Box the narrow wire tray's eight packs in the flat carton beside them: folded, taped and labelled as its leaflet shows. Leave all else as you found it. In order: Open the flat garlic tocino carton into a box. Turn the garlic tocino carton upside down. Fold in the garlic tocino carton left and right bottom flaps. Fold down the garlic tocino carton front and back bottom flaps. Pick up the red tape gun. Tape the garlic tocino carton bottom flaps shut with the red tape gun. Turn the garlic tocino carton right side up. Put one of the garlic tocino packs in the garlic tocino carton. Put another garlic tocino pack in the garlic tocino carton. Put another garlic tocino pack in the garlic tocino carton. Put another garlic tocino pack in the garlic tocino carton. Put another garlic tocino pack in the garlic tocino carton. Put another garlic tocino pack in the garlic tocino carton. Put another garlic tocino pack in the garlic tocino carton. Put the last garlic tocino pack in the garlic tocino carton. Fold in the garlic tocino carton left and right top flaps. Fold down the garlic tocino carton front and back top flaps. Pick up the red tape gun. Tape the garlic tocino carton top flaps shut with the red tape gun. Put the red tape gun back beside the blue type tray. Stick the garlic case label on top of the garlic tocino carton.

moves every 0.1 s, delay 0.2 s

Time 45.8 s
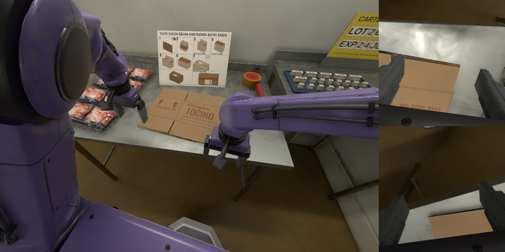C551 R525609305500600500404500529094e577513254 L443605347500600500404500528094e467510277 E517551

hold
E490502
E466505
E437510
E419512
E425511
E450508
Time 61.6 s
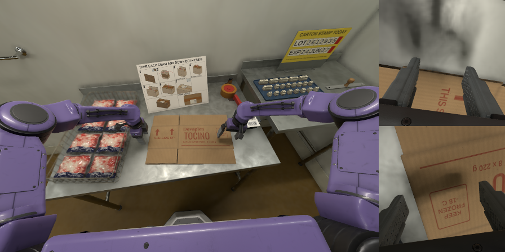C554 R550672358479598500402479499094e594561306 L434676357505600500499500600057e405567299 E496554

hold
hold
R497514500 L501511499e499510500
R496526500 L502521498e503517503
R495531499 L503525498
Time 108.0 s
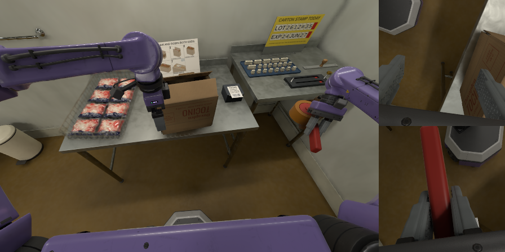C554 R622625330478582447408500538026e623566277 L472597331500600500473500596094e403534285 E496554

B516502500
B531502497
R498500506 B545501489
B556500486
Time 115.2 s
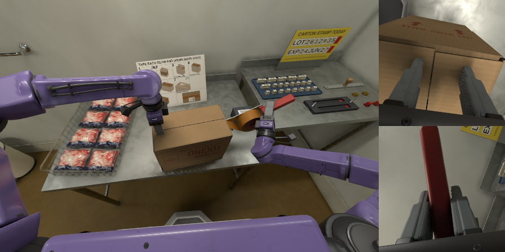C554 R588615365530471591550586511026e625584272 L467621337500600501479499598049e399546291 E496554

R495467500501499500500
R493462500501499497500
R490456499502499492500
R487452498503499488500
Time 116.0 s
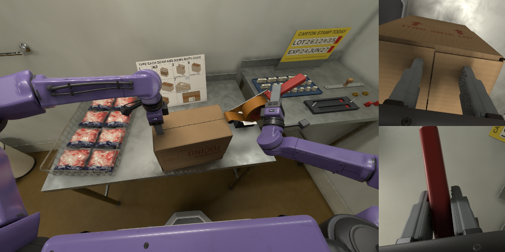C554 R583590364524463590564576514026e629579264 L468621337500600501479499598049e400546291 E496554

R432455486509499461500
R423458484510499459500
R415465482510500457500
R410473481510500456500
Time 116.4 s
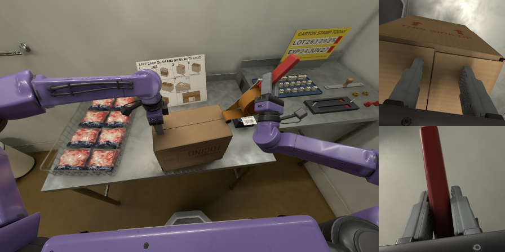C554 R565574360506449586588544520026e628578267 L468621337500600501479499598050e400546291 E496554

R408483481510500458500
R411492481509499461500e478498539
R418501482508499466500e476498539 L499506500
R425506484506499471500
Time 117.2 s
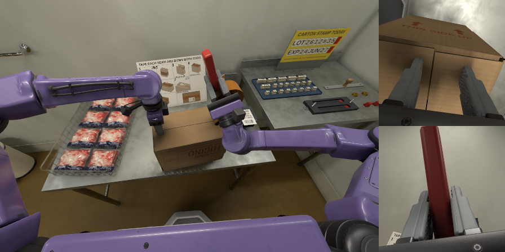C554 R514566349463446575592466520026e615576291 L468622337500600501479499598050e400546292 E496554

L499489500
L501491500500500500497
hold
L501499500
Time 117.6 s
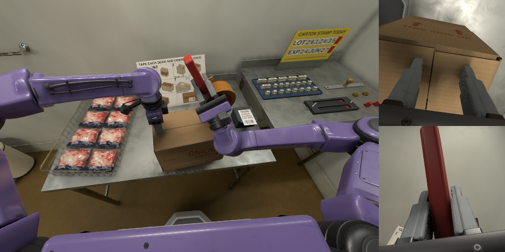C554 R505567346457449574587455519026e609575296 L468619337500600500479500598050e400545290 E496554

hold
hold
hold
hold
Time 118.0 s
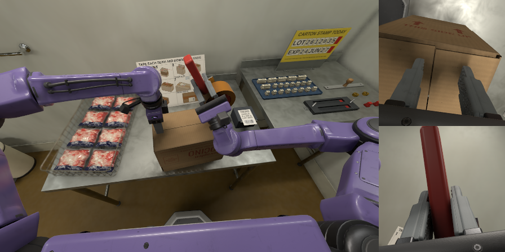C554 R505567346457448574587455520026e609575296 L468619337500600500479500598047e400545290 E496554

R488506498500500495500 L493494518496499499500e503507505
R472512495502500487500 L486488537491499498500e511510511
R453522491504500478500 L481483558488498497500e523514519
R440530489506500472500 L482483566487499497500e537516525
R431539486507500467500 L492486557490500498500
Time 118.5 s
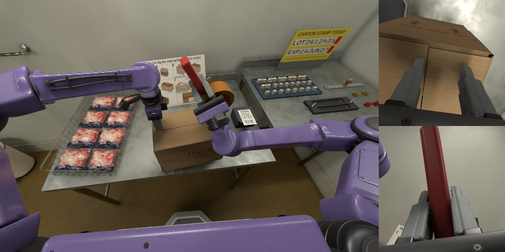C554 R503568346456449574586453519026e607575298 L467618339500600498478502598047e401546292 E496554

R426546484507500465500 L506491541
R424549482506500467500e443516528 L521495524498500499500
R422546481505500471500e446552519 L531498514500500500500
R423537481504500478500e448578508 L538499510
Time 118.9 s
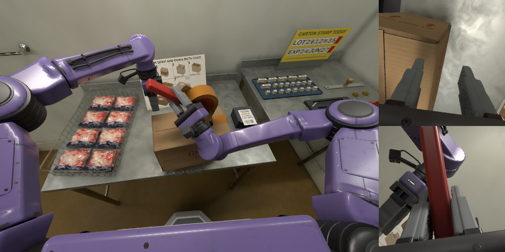C554 R480579341438464570560421513026e593571307 L462612359504599484478517596047e414550299 E496554

R425526482502500486500e445582499 L542501509
R429515484501500493500e440570493 L544502509
R431509484500500497500e436552490 L543504507
R432505484500500499500e434538487 L542506500502500500500
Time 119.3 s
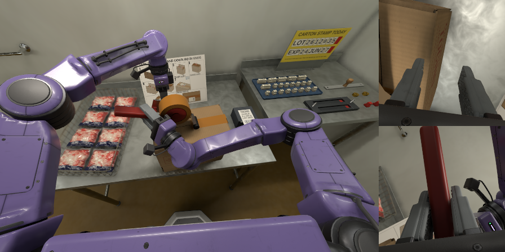C554 R454593335430480568533406507026e575589312 L473612364504598483478517596047e426553303 E496554

R433505484500500499500e434525486 L541507490504500500500
R437505485e439516485 L540510471507500501500
R444505487499500499500e445509485 L539512454509500502500
R455505489499500499500e456506485 L533513442511500502500
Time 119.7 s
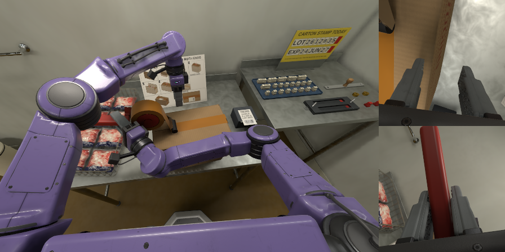C554 R431595330428483568528404506026e553603309 L487613365503599484478516596047e438555304 E496554

R465504492e466505486 L525512440511500502500
R474503494500500500500e475507487 L516511452508500501500
R480502497e480507488 L509509468505500501500
R485504498e484506490 L504509485
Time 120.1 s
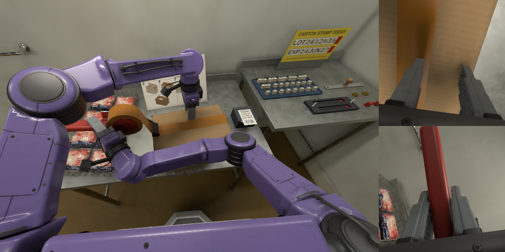C554 R415597326428485568525403505026e537605305 L499617349501600496478504597047e433547302 E496554

R489505500 L502509494
R495508500 L501510499
R501508500499500500500 L501509499
R507506501499500502500
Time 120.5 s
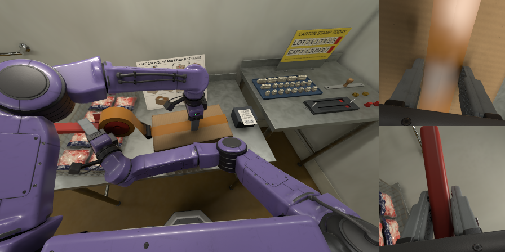C554 R409598324428484568526404506026e531607301 L501620341500600501478499597047e431544300 E496554

R511503502499500504500 L500506500
R512502504499500505500 L500506500
R511503504499500506500e509513496
R511504504499501506500e508517493
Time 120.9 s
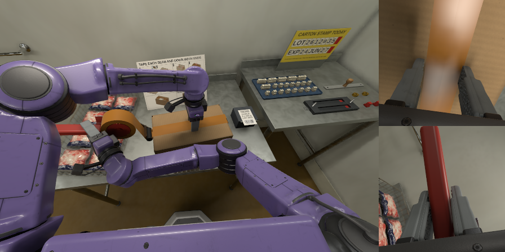C554 R410601325428483568529404507026e532608301 L502621341500600500478500597047e432544301 E496554

R511505503499501507500e508518491
R512504504499501507500
R513502504498500508500
R517491506497500511500
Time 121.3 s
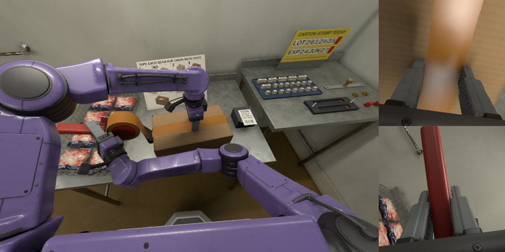C554 R413601325430478568538408509026e534613299 L502621341500600500478500597047e432544301 E496554

R523480507496500516500
R530470508496500520500
R536467509495500523500
R540467510495501524500
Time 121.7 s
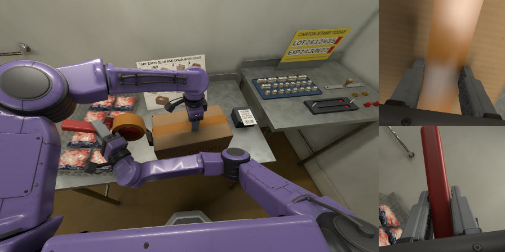C554 R417600326434470569551415512026e537617297 L502621341500600500478500597047e432544301 E496554

R540471510495501523500
R531479508497501517500
R516489504499500508500
R487501499502500494500
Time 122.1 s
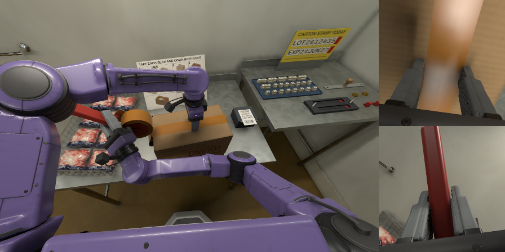C554 R427590329443459571571431517026e543620296 L502621341500600500478500597047e432544301 E496554

R464509493504500485500
R462509492504500485500
hold
hold
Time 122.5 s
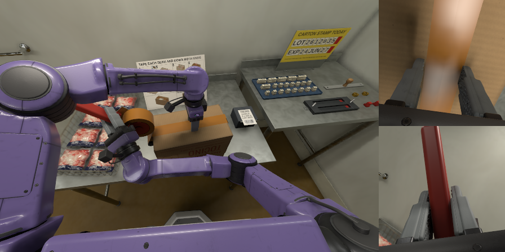C554 R428587329446456572575436517026e541620296 L501621341500600500478500597047e431544301 E496554

hold
R500500501
hold
R489499499501500492500 L497497509
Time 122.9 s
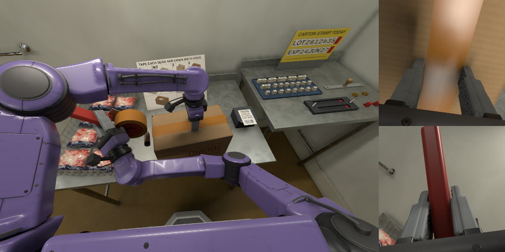C554 R422589328443458571570431515026e537619295 L501621341500600500478500597047e432544301 E496554

R470498494504500480500 L492480524
R457496491507500469500 L486466542e503502501
R456496490508499463500 L480459554e507504502
R481495494507499466500 L470462551e502505502
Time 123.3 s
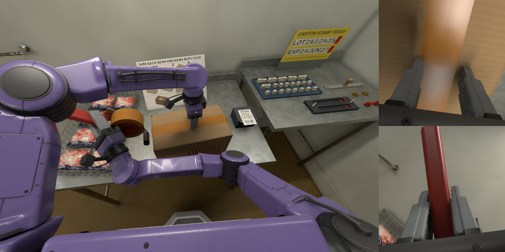C554 R417589327439463571562423514026e535617295 L500619345500600500478500597047e431544301 E496554

R521494503505499476500 L458465539e489499499
R557493512 L447467522e470491493
R577492517e574505519 L439468505e454485486
R582490518500500500500e579508511 L433471492e445484480
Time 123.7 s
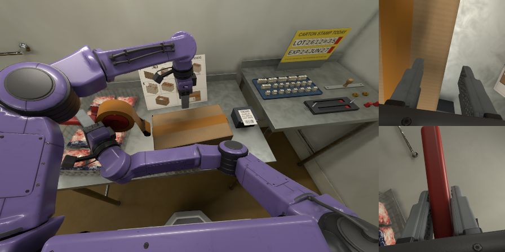C554 R414588325429481568533406508026e533609300 L490606360500600500478500598047e433545301 E496554

R581489518500500502500e580507503 L430474484e441485475
R580488518500500503500 L428478479e441489471
R581488519500500504500 L428480476e443492468
R581488513506498505500 L430482475e445496465
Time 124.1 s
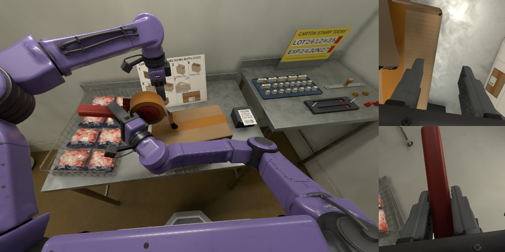C554 R439585331429482568532406508026e557611305 L468596359500600501478499597047e416540295 E496554

R579489502516494507500 L430483474e448499463
R576493488526489506500e589481465 L446499474497498494500
R574498480531485503500e587463463 L472526473494495482500
R573503476532482498500e581446462 L497553474490492470503
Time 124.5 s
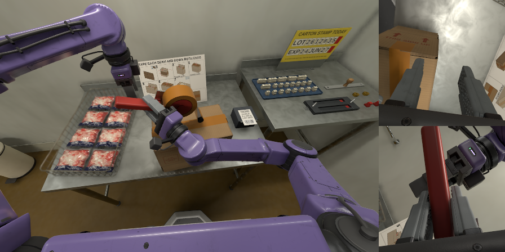C554 R465581335428471563539408501026e584610300 L444591351500600501478499597047e397539284 E496554

R572509478530480491500e572438457 L512568475488489462500
R568515480527478485500e559440454 L516571477488488459500
R563521482524477480500e545447455 L517569477489487458500
R558525483521476477500 L515566477489486458500
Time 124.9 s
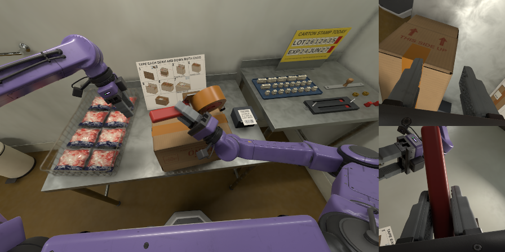C554 R490582328418454535540411477026e612596288 L442606343533594492472517594050e382550276 E496554

R554528485518476474500 L513564478490486458500
R552531488515475472500 L510563480490485458500
R552534490512475471500 L508562482490483459500
R554537493511476470500 L508559484491482461500
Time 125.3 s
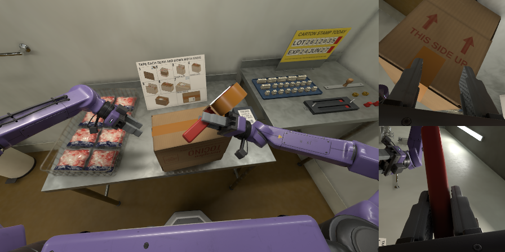C554 R509590323404471503526410464026e625581275 L447628336573567490473542586050e373568269 E496554

R556539494510477469500 L513555488492482464500
R557541496509478468500 L515544492495485471500
R558543499509479467500 L512528496497490482500
R559544502508481466500
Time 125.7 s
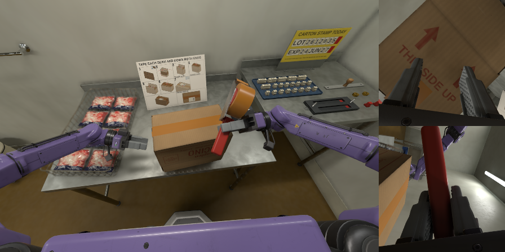C554 R526601320403504475507410457026e627575270 L451647331596529501480561577050e371583264 E496554

R559546506508482465500
R558548509508484464500
R556549512509485464500
R553550515509487464500
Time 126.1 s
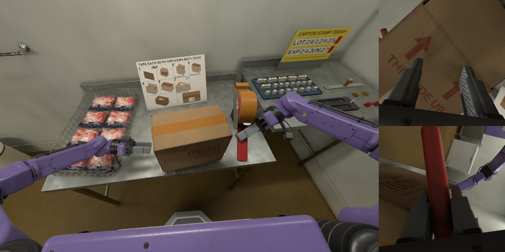C554 R544616321419540457485415449026e626573271 L453652330598519507482564575050e373590265 E496554

R551550517509488464500e490498520
R549549519508489463500
R546547520508490463500
R542545520508490463500
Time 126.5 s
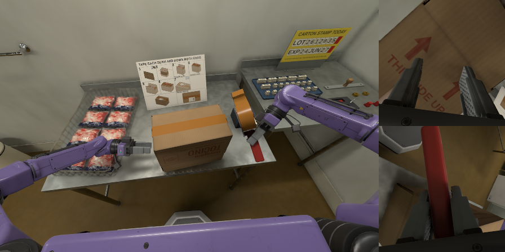C554 R561632325449571452463431438026e623571277 L453652330598519507482564574050e373590265 E496554

R539542520508490463500
R535539520508490464500
R533536520509490464500e479503526
R530534520509490464500
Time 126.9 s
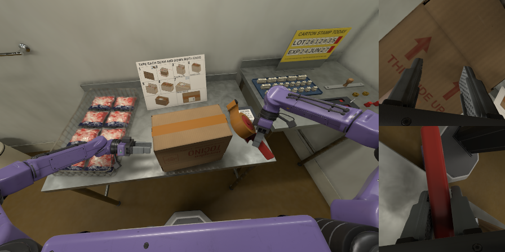C554 R575647332489588454447455428026e618570286 L453652330598519507482564574050e373590265 E496554

R529532520509490464500
R525538519509491468500
R519551516508493475500e470525525
R512559510506495484500
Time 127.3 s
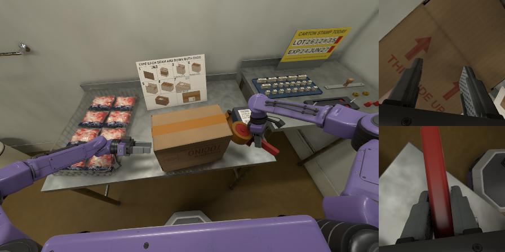C554 R585659338530587462443485420026e610571295 L453652330598519507482564574050e373590265 E496554

R506553505504497492500
R503538502
R501522500
R500511500501500502534
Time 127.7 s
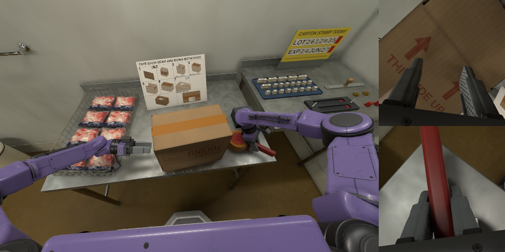C554 R589676341549581468446500416026e600579303 L453652330598519507482564574050e373590265 E496554

hold
R500502500500500501500
hold
R501495500
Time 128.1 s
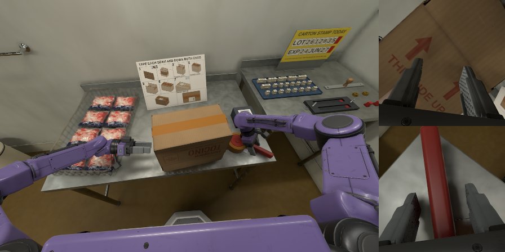C554 R589680342548582469446500416060e598582304 L453652330598519507482564575050e373590265 E496554

R500481500
R500468500e511484495
R500460500
R500464499
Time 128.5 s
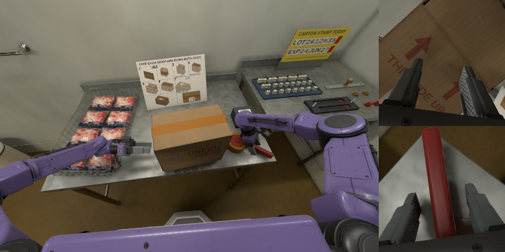C554 R589677342548582469446500416060e599581304 L453652330598519507482564574050e373590265 E496554

R500476500
hold
hold
hold
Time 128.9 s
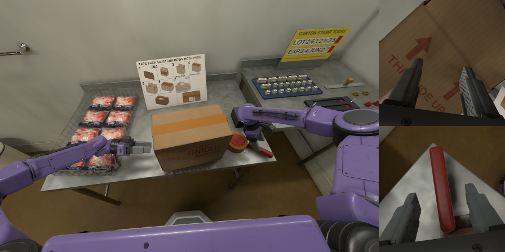C554 R589667342548582470446500416060e603574302 L453651330598519507482564575050e373590265 E496554

hold
R500500499
R496496499496501505497
R488488498488504515500
R480481498480507525500
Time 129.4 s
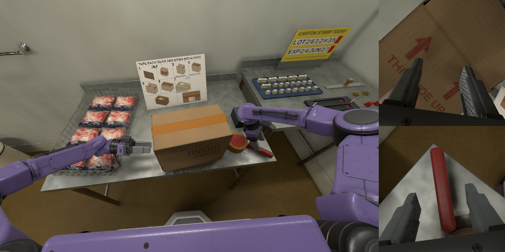C554 R589666342548582469446500416060e603574302 L453651330598519507482564575050e373590265 E496554

R473477497476509532500e495505503
R470477498476509536500e494511503
R468479499479508538500
R467482502483508540496
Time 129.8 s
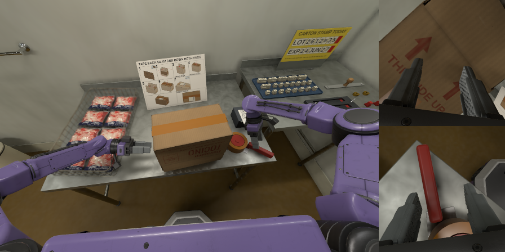C554 R584661341527583452444474422057e602574302 L453651330598519507482564575050e373590265 E496554

R465485504486508542500
R463489507490509543500
R463492508494509543500
R463494510499510543497
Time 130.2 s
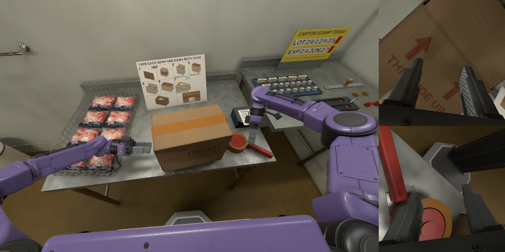C554 R573655341487574434458435436053e599579304 L453652330598519507482564575050e373590265 E496554

R464496512503512542500
R464497514507514541500
R465497515510515540500
R467496516512517539500e504529488
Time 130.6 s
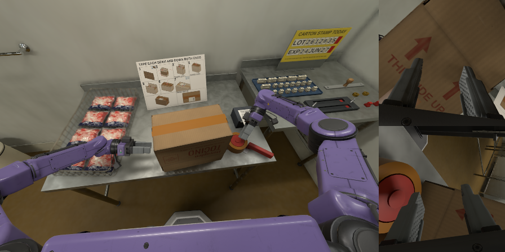C554 R563653344452557433485420442050e596587304 L453652330598519507482564574050e373590265 E496554

R469496516514519538500
R475496514513517532500
R484498510509512520500
hold
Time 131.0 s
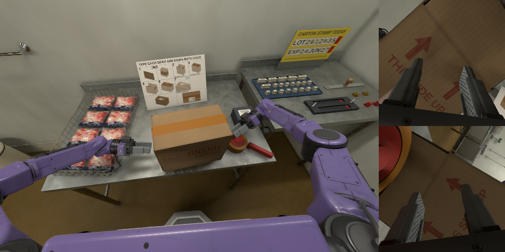C554 R550652349418531452513427432050e596597301 L453652330598519507482564575050e373590265 E496554

hold
hold
hold
hold
